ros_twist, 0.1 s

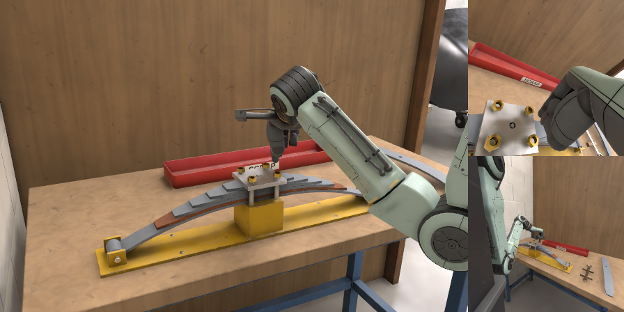R 517 -145 172, 12 -22 -97, 50 -83 25, 0, tips 27 53 96, 23 57 149, 8 53 90, -14 48 79. Base. Camera 85 653 516, 53 -77 -35, -82 -57 0

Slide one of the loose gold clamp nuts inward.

twist: {linear: {x: 0.019, y: 0.002, z: 0.004}, angular: {x: 0.20, y: 0.15, z: 0.73}}
gripper: {position: 0.000}
thumb: {thumb_x: 0.000, thumb_y: 0.000, thumb_z: 0.000}
index: {index_x: 0.000, index_y: 0.000, index_z: 0.000}
middle: {middle_x: 0.000, middle_y: 0.000, middle_z: 0.000}
ring: {ring_x: 0.000, ring_y: 0.000, ring_z: 0.000}
cmd_vel: {linear: {x: 0.000, y: 0.000}, angular: {z: 0.00}}
